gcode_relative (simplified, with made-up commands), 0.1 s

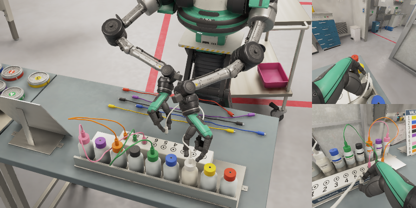R 549 -50 88, 42 48 -77, 76 -65 1, 3, tips 15 33 124, 16 57 126, 6 45 63, -10 43 56, -22 42 51. L 725 104 165, 59 -15 -80, -18 -98 5, 13, tips 15 -27 124, 15 -67 125, 6 -44 73, -10 -40 64, -22 -40 57. Base. Camera 1527 286 1072, -72 -27 -64, -33 94 -3

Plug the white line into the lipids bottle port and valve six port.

T1 G91 G1 X0.0 Y0.0 Z0.0 A0.0 B0.0 C0.0 S0.0
T2 G91 G1 X-5.2 Y3.2 Z2.2 A0.0 B-0.3 C-1.2 S14.6
T2 M100 (thumb) -0.3 -1.7 -0.4
